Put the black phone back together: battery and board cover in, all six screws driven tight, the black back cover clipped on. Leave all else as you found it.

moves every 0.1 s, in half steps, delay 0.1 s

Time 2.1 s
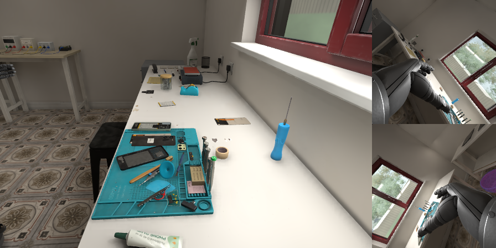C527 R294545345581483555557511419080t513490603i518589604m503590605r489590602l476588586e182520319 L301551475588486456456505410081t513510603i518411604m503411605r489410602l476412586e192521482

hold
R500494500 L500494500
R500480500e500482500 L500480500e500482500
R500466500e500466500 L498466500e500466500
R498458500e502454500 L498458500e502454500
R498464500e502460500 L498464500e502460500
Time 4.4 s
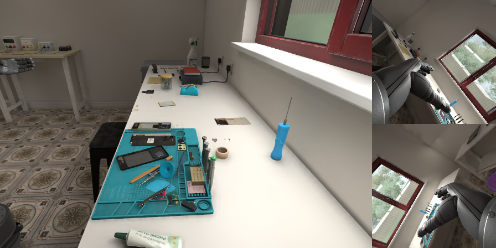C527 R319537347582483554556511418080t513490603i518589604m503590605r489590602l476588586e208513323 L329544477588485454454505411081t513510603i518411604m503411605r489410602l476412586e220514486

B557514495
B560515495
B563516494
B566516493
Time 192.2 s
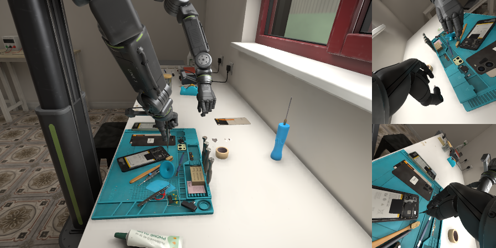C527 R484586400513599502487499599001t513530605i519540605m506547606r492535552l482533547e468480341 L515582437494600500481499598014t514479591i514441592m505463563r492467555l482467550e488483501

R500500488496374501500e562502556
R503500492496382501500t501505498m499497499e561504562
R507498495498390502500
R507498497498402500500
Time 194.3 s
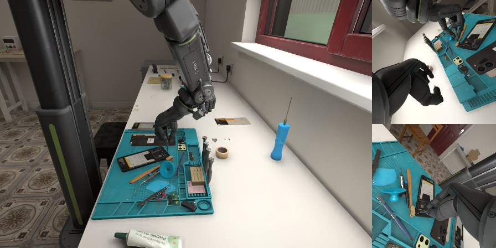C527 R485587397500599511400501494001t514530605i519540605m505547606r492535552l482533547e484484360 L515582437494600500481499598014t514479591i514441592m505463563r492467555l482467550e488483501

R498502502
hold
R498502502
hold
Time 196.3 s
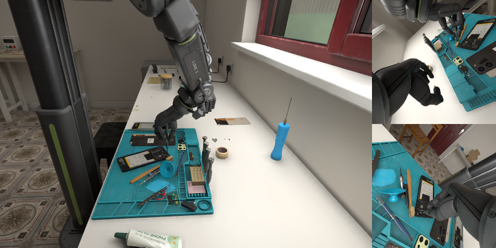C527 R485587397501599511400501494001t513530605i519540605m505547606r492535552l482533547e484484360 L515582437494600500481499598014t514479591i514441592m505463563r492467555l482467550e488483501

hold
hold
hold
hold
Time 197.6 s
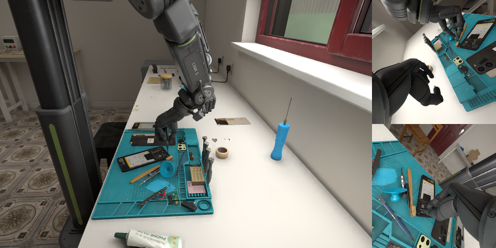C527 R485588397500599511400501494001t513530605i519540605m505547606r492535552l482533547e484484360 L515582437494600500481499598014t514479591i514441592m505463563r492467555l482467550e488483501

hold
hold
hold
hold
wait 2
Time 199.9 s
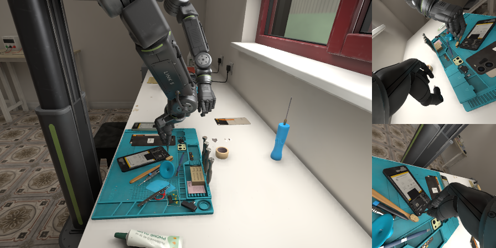C527 R484588398509599506440501580001t512530605i519540605m505547606r492535552l482533547e469484344 L515582437494600500481499598014t514479591i514441592m505463563r492467555l482467550e488483501

R497500506500562498500
R497500506500562500500
R497500506500562500500
R497500506500562500500
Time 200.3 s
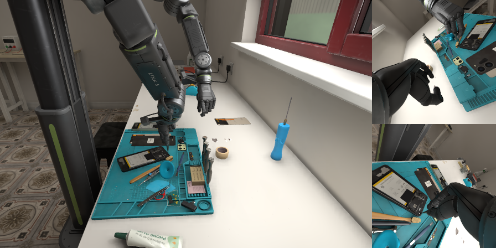C527 R484588398511599502471502596001t512530605i519540605m505547606r492535552l482533547e466483341 L515582437494600500481499598014t514479591i514441592m505463563r492467555l482467550e488483501

R499500506500564500500
R499498506500564498500
R499498506500564498500
R499498506500562498500e498500498
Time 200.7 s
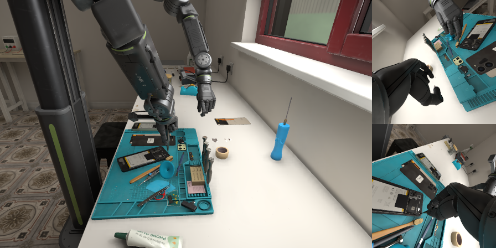C527 R484588399511599498506502600000t512530605i519540605m505547606r492535552l482533547e465482339 L515582437494600500481499598014t514479591i514441592m505463563r492467555l482467550e488483501

R501500506500562500500
R499500506500562500500i500498499m500496498
R499500504500562500500
R499498504500562500500
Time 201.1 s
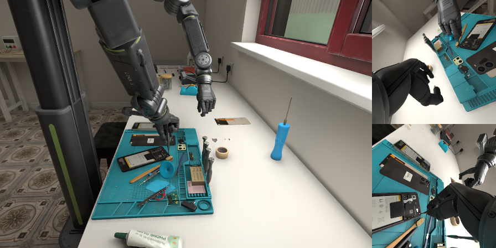C527 R485588399510599494540501592000t512530605i519539604m505546606r492535552l482533547e464483339 L515582437494600500481499598014t514479591i514441592m505463563r492467555l482467550e488483501

R501498504500562500500
R501498504500562500500
R501500504500562498500
R501500504498562498500
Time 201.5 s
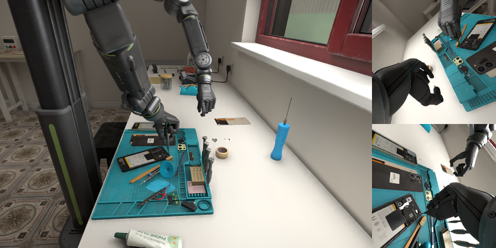C527 R485588399507599492569501573000t512530605i519539604m505546606r492535552l482533547e462486340 L515582437494600500481499598014t514479591i514441592m505463563r492467555l482467550e488483501

R501500504498562500500
R501498504500562500500
R502498502500562500500
R502498502500562500500
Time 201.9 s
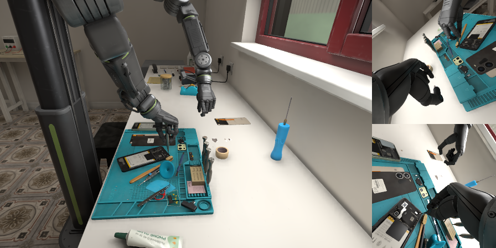C527 R485588400504599490589502545000t512530605i519539604m505546605r492535552l482533547e460490342 L515582437494600500481499598014t514479591i514441592m505463563r492467555l482467550e488483501

R502498502498562500500
R502498502498562500500e484534522
R501498504500562498500e445550516
R504498503500562498500e408564516
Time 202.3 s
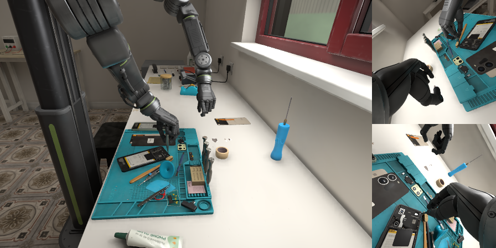C527 R486588400500599489599502512000t512530605i519539604m505546605r492535552l482533547e457496345 L515582437494600500481499598014t514479591i514441592m505463563r492467555l482467550e488483501

R502500498498562500500e393568522
R501500494498558500500e406562530
R499500494498542500500
R499500496
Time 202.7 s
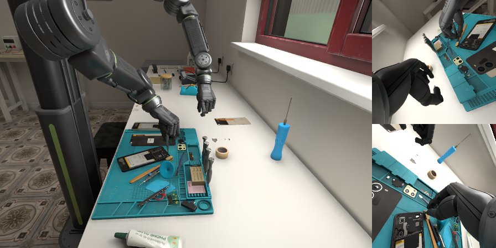C527 R487588400496599490598502478000t512530605i519539604m505546605r492535552l482533547e443505349 L515582437494600500481499598014t514479591i514441592m505463563r492467555l482467550e488483501

hold
hold
hold
hold
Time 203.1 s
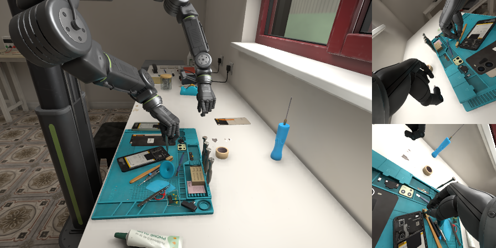C527 R487588399495599490596502472000t512530605i519539604m505546605r492535552l482533547e441506349 L515582437494600500481499598014t514479591i514441592m505463563r492467555l482467550e488483501

hold
hold
R498498502500502500500
hold
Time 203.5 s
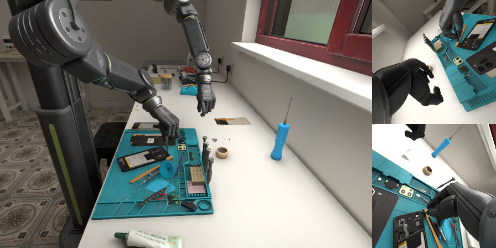C527 R487588399495599490596501472000t512530605i519539604m505546605r492535552l482533547e441506349 L515582437494600500481499598014t514479591i514441592m505463563r492467555l482467550e488483501

hold
R498496502
R498494502
R498490502e492500499
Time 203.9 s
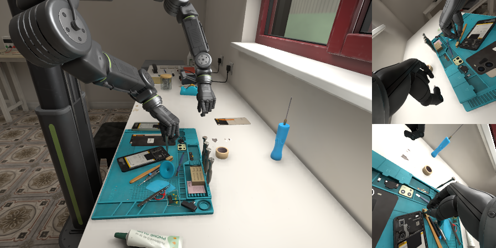C527 R487588400495599490596502471000t512530605i519539604m505546605r492535552l482533547e441506349 L515582437494600500481499598014t514479591i514441592m505463563r492467555l482467550e488483501

R500486500e488500496
R496488501500488500500e481498493
R493492503500470500500t501505499m500497499e480494485
R491496505500454500500
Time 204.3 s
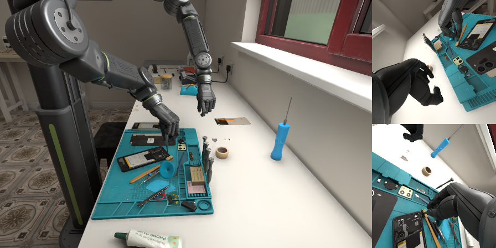C527 R486586400495599490597502474000t512530605i519539604m505546605r492535552l482533547e439506348 L515582437494600500481499598014t514479591i514441592m505463563r492467555l482467550e488483501

R493498505500442498500
R493498503500434498500
R493498503500428498500
R492498501500418500500
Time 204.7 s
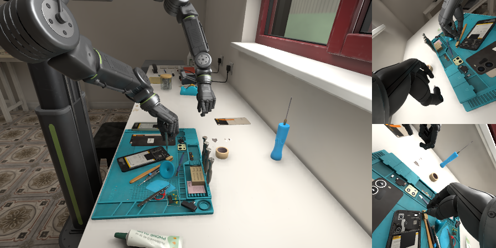C527 R486586400499599489600501506000t513531605i519539604m506546606r492535552l482533547e439501343 L515582437494600500481499598014t514479591i514441592m505463563r492467555l482467550e488483501

R492498501500410500500e534448463
R492498499500400500500
R490498498500390500500
R490498498500380500500e580434480
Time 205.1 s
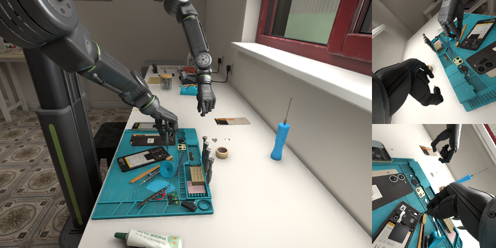C527 R485586400505599489585501553000t513531605i519539604m506546606r492535552l482533547e445493337 L515582437494600500481499598014t514479591i514441592m505463563r492467555l482467550e488483501

R490498496502374500500e610428497
R493498493502368500500e627428516
R494498487500364502500
R495500483498362502500e592460535
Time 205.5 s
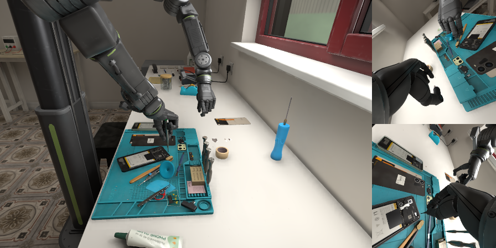C527 R484586401512599497530499595000t513531605i520539604m506546606r492535552l482533547e462483338 L515582437494600500481499598014t514479591i514441592m505463563r492467555l482467550e488483501

R497500481496362501500e573480540
R499500482496366501500
R500500486496372501500
R504500488496380501500e560504558
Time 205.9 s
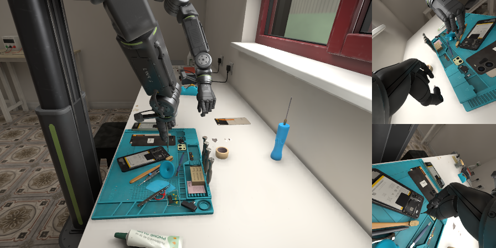C527 R483586399512599505457500590000t513531605i520539604m506546606r492535552l482533547e472480344 L515582437495600500481499598014t514479591i514441592m505463563r492467555l482467550e488483501

R505498493496388501500e559504564
R507498497498398500500e548508558
R504498499498408500500
R504498499498418500500
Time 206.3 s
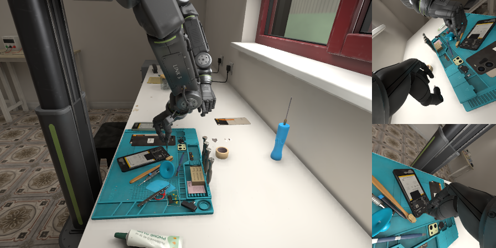C527 R484587397507599510413501549000t513531605i520539604m506546606r492535552l482533547e480481352 L515582437494600500481499598014t514479591i514441592m505463563r492467555l482467550e488483501

R504498499498426500500
R504498501498434500500e516516537
R504500503500440500500
R502500502500456500500
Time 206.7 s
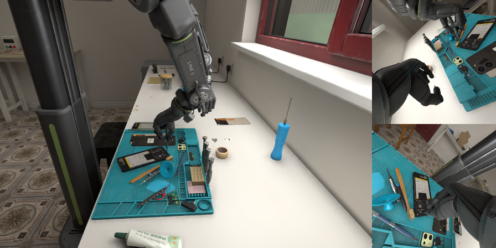C527 R485586397503599512400501510000t513531605i519539604m506546606r492535552l482533547e483483358 L515582437494600500481499598014t514479591i514441592m505463563r492467555l482467550e488483501

R500500502498474500500
hold
hold
hold
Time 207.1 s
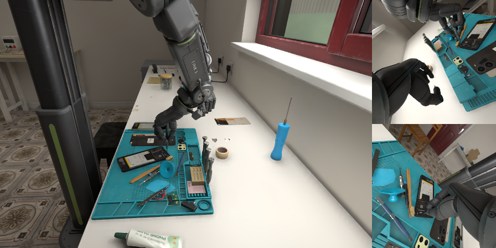C527 R485587397501599511400501494000t513531605i519539604m506546606r492535552l482533547e484483360 L515582437494600500481499598014t514479591i514441592m505463563r492467555l482467550e488483501

R498498502500500500500
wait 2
R499496494500510500500
R500494486500522500500
R504490472498540500500
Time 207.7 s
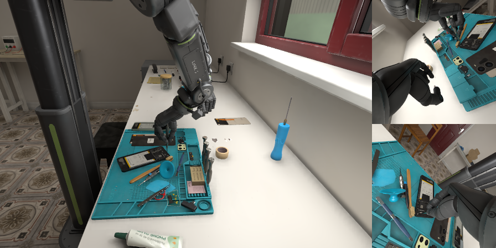C527 R485586396501599511400501498000t513531605i519539604m506546606r492535552l482533547e483483359 L515582437494600500481499598014t514479591i514441592m505463563r492467555l482467550e488483501

R508488461496556499500
R510484449496570501500
R513482441496582501500e458480435
R514480435496588501500e452474432
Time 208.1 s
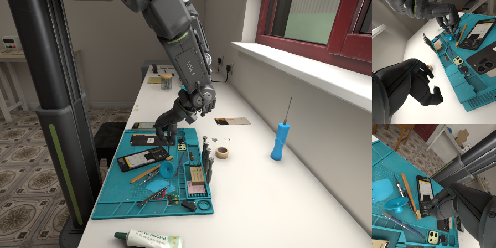C527 R487584389504600508405501533000t513531605i520539604m506546606r492535552l482533547e477481350 L515582437494600500481499598014t514479591i514441592m505463563r492467555l482467550e488483501

R516480436494592499500e450474433
R516480436494594499500e445474437
R518480436494594499500e444476443
R519480434496594499500e442476446
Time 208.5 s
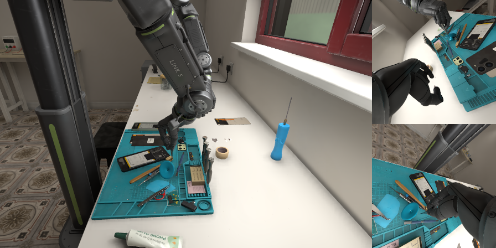C527 R490581378507600502434503575000t513531605i519539604m506546606r492535552l482533547e469476339 L515582437494600500481499598014t514479591i514441592m505463563r492467555l482467550e488483501

R520482434498592500500e443478452
R520480434500592500500e444480457
R521480432500592500500e443478461
R523480433500594500500e443482465
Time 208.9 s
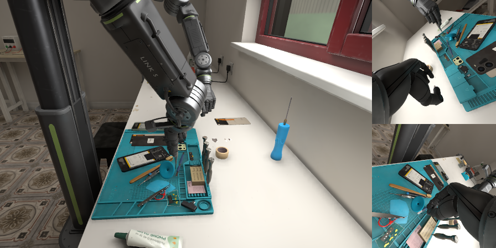C527 R493579367506600498480503598000t513531605i519539604m506546606r492535552l482533547e459473332 L515582437494600500481499598014t514479591i514441592m505463563r492467555l482467550e488483501

R522480435500594500500e439484466
R524482437500594500500e440492472
R529482442498592498500e443494477
R539484456498592498500e458498485
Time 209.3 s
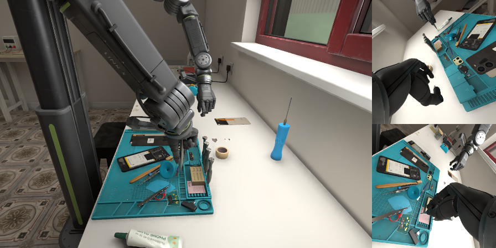C527 R497576356504600495532503595000t513531605i519539604m506546606r492535552l482533547e450471327 L515582437494600500481499598014t514479591i514441592m505463563r492467555l482467550e488483501

R550490476498592498500e477500492
R561498496500594500500e508504503
R567506513500594500500
R566520520500592498500
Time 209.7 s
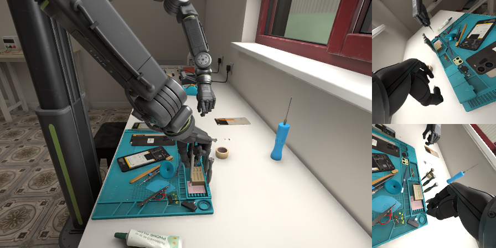C527 R506576353500600493575505566000t513531605i519539604m506546606r492535552l482533547e449471326 L515582437495600500481499598014t514479591i514441592m505463563r492467555l482467550e488483501

R562532518499590496500
R549540510498582498500
R538542506496572497500
R526534504498556500500
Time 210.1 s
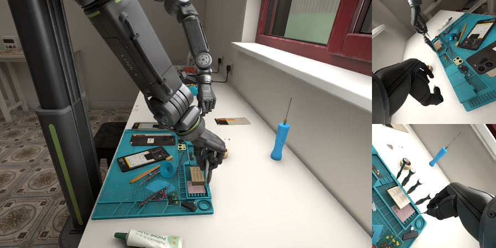C527 R515582355498600495597503524000t513531605i519539604m506546606r492535552l482533547e461472332 L515582437494600500481499598014t514479591i514441592m505463563r492467555l482467550e488483501

R517526505498540500500
R509514506498522500500e529510523
hold
hold
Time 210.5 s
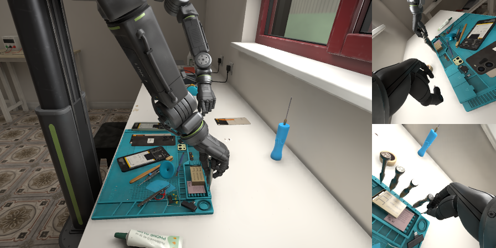C527 R517585355497600494600504507000t513531605i519539604m506546606r492535552l482533547e466475336 L515582437495600500481499598014t514479591i514441592m505463563r492467555l482467550e488483501

hold
hold
hold
hold
hold
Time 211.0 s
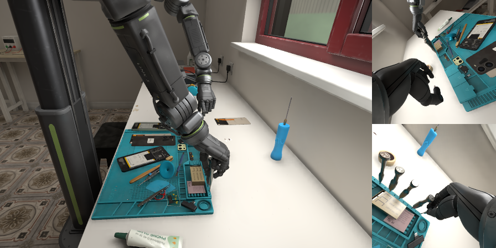C527 R517585355497600494600503507000t513531605i519539604m506546606r492535552l482533547e467474336 L515582437494600500481499598014t514479591i514441592m505463563r492467555l482467550e488483501

hold
R498502500t499504499i500499500
R498504500
R498506502
R498506502
R500504502
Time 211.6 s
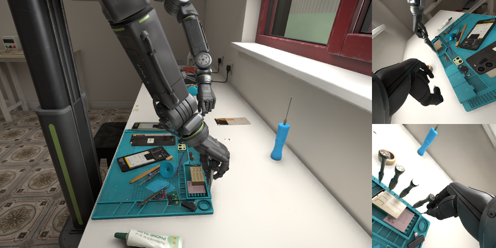C527 R517586355497600494600504507000t513530605i520539604m506546606r492535552l482533547e467475337 L515582437494600500481499598014t514479591i514441592m505463563r492467555l482467550e488483501

R500504502
hold
R498504502
R498504502
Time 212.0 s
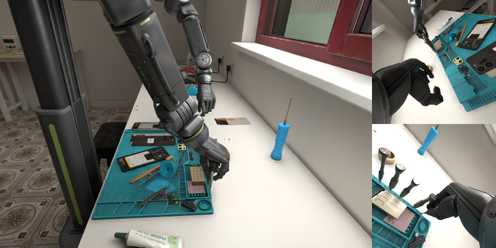C527 R518587355497600494600503507000t513530605i520539604m506546606r492535552l482533547e467476337 L515582437494600500481499598014t514479591i514441592m505463563r492467555l482467550e488483501

R498506502
hold
hold
hold
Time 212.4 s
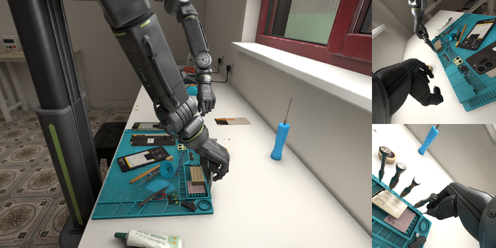C527 R518588355497600494600503507000t513530605i520539604m505546605r492535552l482533547e467477338 L515582437494600500481499598014t514479591i514441592m505463563r492467555l482467550e488483501

hold
hold
R498498502
R498494502
R498492502
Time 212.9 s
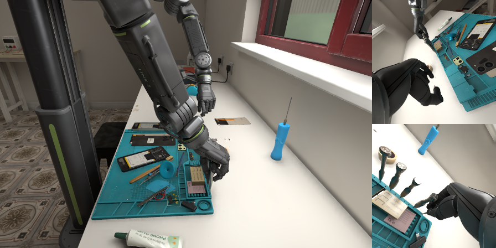C527 R518588355497600494600503507000t513530605i520539604m505546605r492535552l482533547e467477338 L515582437494600500481499598014t514479591i514441592m505463563r492467555l482467550e488483501

R498492502
hold
hold
hold
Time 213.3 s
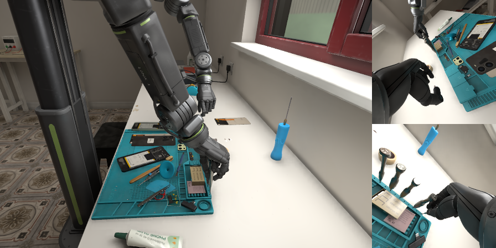C527 R517587355497600494600503507000t513530605i520539604m505546606r492535552l482533547e467476337 L515582437494600500481499598014t514479591i514441592m505463563r492467555l482467550e488483501

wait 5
Rt500505498m500498499
hold
hold
hold
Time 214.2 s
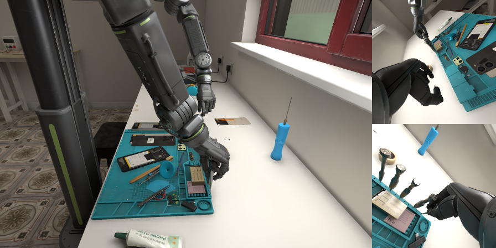C527 R518587355497600494600503507000t513531604i520539604m506546606r492535552l482533547e467476337 L515582437494600500481499598014t514479591i514441592m505463563r492467555l482467550e488483501

R497498504
R497498506
hold
R497500504
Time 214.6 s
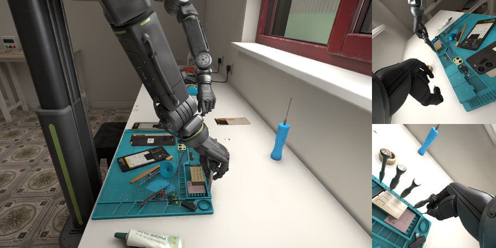C527 R517587356497600494600503507000t513531604i520539604m506546606r492535552l482533547e467476337 L515582437494600500481499598014t514479591i514441592m505463563r492467555l482467550e488483501

hold
R498502502
R498502502
R498502502
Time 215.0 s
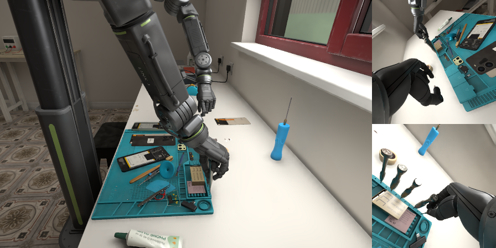C527 R517588356497600494600503507000t513531604i520539604m506546606r492535552l482533547e467476338 L515582437494600500481499598014t514479591i514441592m505463563r492467555l482467550e488483501

R498502502
R498502502
R498502502
hold
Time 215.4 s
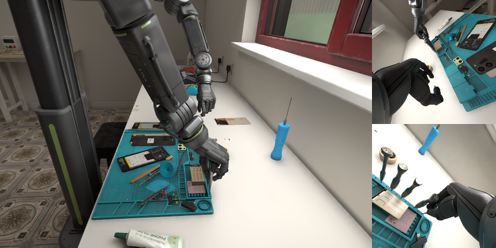C527 R517588356497600494600503507000t513531604i520539604m506546606r492535552l482533547e467477338 L515582437494600500481499598014t514479591i514441592m505463563r492467555l482467550e488483501

hold
hold
hold
R499502504498502502500
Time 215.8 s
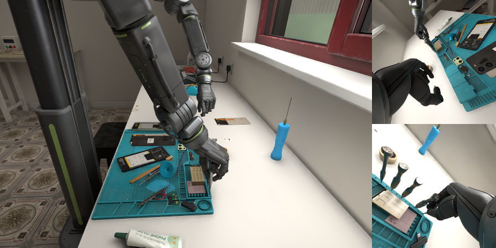C527 R517588356497600494600504507000t513531604i520539604m506546606r492535552l482533547e467477338 L515582437494600500481499598014t514479591i514441592m505463563r492467555l482467550e488483501

R499504504495502503500e522498516
R501508506493500503500e531496523
R499508504493500503500e534494526
Re527496520
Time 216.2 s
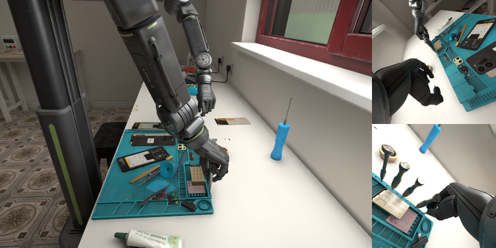C527 R518590356495600491600505506000t513531604i520539604m506546606r492535552l482533547e471477341 L515582437494600500481499598014t514479591i514441592m505463563r492467555l482467550e488483501

R500500502
hold
hold
hold
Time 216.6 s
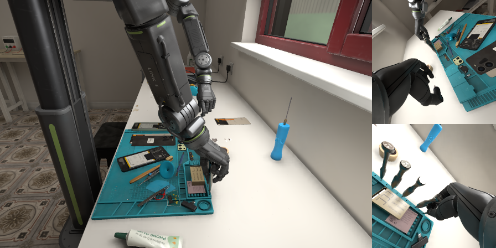C527 R518590356495599491600506506000t513531604i520539604m506546606r492535552l482533547e472476342 L515582437494600500481499598014t514479591i514441592m505463563r492467555l482467550e488483501

Rt500503499
Rt500501500m500499500
Rt500499500i500501500m500501500
Rt500499500m500502500
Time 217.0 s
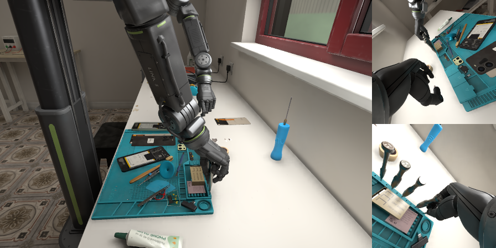C527 R518590356495599491600506506000t513530605i520539604m506546606r492535552l482533547e473476342 L515582437494600500481499598014t514479591i514441592m505463563r492467555l482467550e488483501

Rt500498500i500503501m500502500
Rt500498500i501505501m500503500
Rt500495500i501510502m500505500r500500501l500500501
Rt500490500i501518501m500510500r500500502
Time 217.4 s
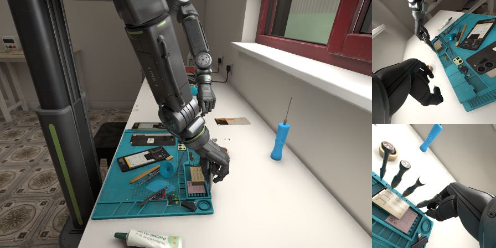C527 R518590356495599491600506506005t513527605i519540605m506550606r492535552l482533547e473476342 L515582437494600500481499598014t514479591i514441592m505463563r492467555l482467550e488483501

Ri501518501m500509500r500499503l501499502
Rt500496500l501499502
Ri500507499l500500501
Rr500500501l500500501
